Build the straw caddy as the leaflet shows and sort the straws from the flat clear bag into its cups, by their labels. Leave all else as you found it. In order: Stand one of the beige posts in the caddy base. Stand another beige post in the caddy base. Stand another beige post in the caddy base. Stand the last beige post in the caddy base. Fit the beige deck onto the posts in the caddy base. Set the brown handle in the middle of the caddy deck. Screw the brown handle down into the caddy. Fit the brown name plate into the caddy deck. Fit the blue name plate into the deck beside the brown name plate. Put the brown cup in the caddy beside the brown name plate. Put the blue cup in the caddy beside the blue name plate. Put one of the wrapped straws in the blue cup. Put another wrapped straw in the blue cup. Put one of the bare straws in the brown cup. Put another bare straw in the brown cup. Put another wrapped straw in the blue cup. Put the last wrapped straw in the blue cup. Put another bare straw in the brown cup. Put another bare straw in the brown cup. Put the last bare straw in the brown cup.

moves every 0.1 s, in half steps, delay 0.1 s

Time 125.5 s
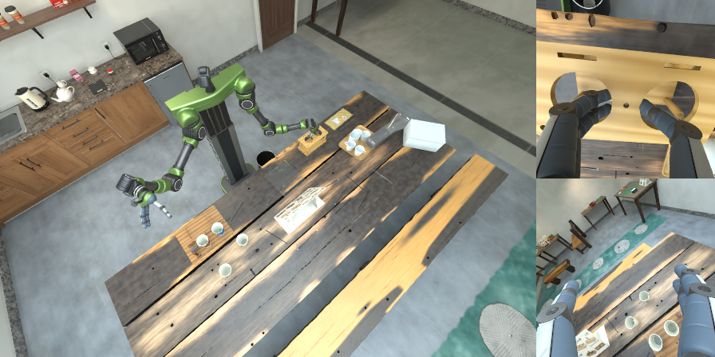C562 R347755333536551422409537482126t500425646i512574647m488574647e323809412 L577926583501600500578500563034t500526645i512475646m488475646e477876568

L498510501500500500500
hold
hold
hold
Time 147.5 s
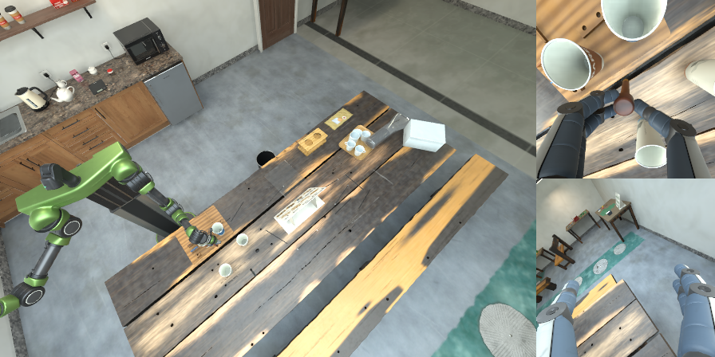C562 R184755175536551422409537482126t500425646i512574647m488574647e161809255 L372914336493600501600507500017t500517644i512483646m488483646e297879393

L616516635505438504500
L608510644503436500500
L600504650502436499500
L595498654502436499500
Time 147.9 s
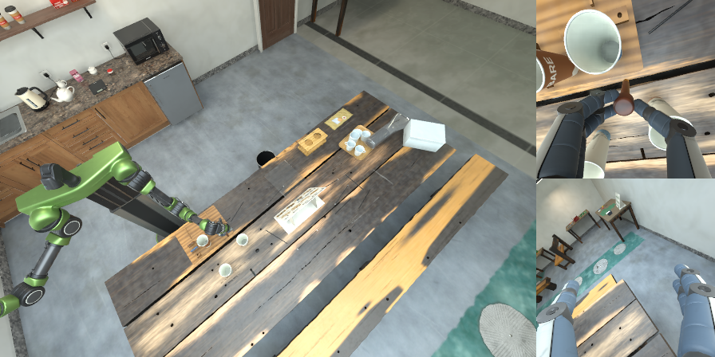C562 R184755175536551422409537482126t500425646i512574647m488574647e161809255 L394917359490599501592509538017t500517644i512483646m488483646e308877393

L589494655504436502500
L584490659507438502500
L578486661508440504500
L570482664508442504500
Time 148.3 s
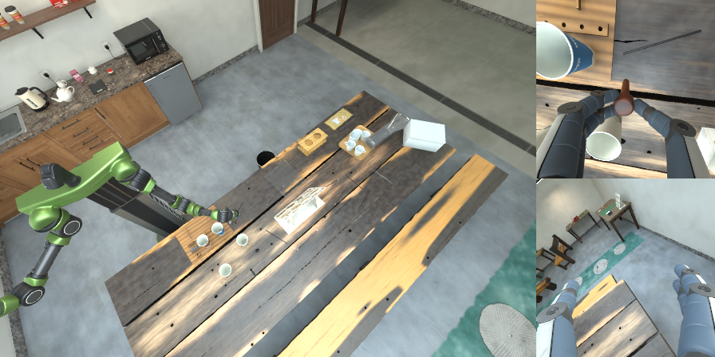C562 R184755176536551422409537482126t500425646i512574647m488574647e161809255 L407916381489599499576509565017t500517644i512483646m488483646e319873396

L564476666508442504500t500479491
L557470666506444501500
L551464668506444498500
L546460667505446494500
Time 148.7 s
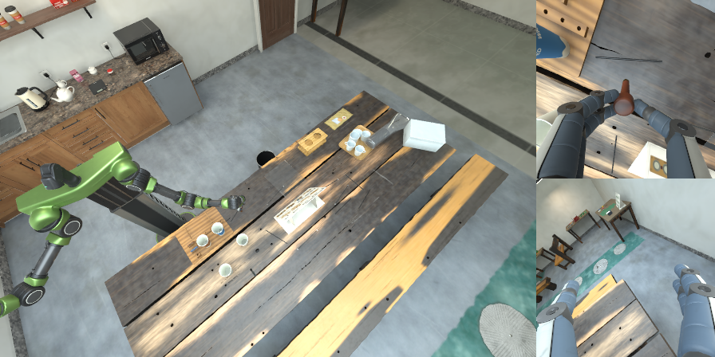C562 R184755176536551422409537482126t500425646i512574647m488574647e161809255 L419912410487599498547508588017t500517644i512483646m488483646e331867403

L541456668506446491500
L540454666505446489500
L537450666503448488500
L532450662503450488500
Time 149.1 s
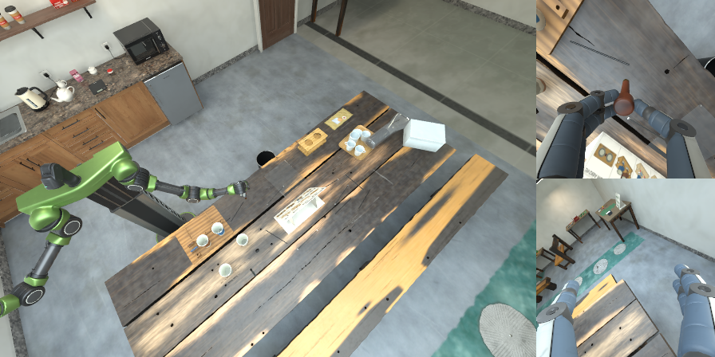C562 R184755176536551422409537482126t500425646i512574647m488574647e161809255 L426906436492600497519504598017t500517644i512483646m488483646e341860413

L526452654506454488500
L518460626506464491500
L510470592505474494500
L505482554
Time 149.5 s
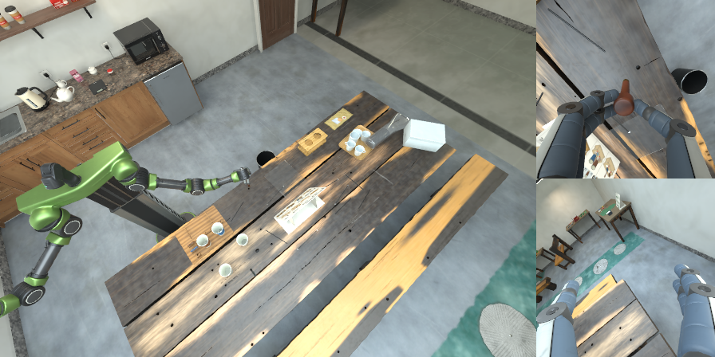C562 R184755176536551422409537482126t500425646i512574647m488574647e161809255 L431899460499600498495502600017t500517644i512483646m488483646e348852423

hold
hold
hold
hold
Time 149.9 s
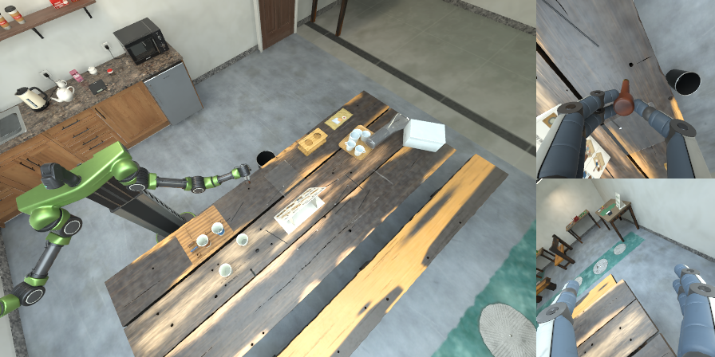C562 R184755176536551422409537482126t500425646i512574647m488574647e161809255 L432897464500600499491501600017t500517644i512483646m488483646e350849426

hold
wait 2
L496498501
L494498499
hold
